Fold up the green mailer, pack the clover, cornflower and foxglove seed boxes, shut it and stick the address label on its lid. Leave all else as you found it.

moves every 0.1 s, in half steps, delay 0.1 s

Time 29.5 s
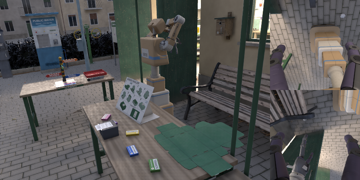C520 R618592892518596523404522485126t500426646i500574647e618519820 L625624941500600500538500407126t500575646i500426647e579539969

B502438500
B503435500
B503433500
B503429500
B503428501
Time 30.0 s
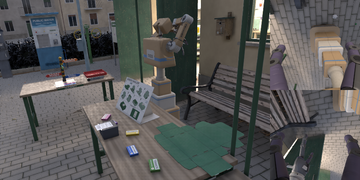C520 R632592861518596523404522485126t500426646i500574647e631519790 L638624911500600500538500407126t500575646i500426647e593539938

B503427501
B503424500
B503423500
B503423500
B503421500
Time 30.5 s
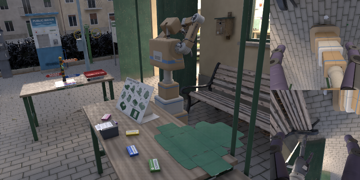C520 R648592826518596523404522485126t500426646i500574647e648519755 L655624875500600500538500408126t500575646i500426647e609539903

B503421500
B503421501
B503423501
B503422500
B502425500
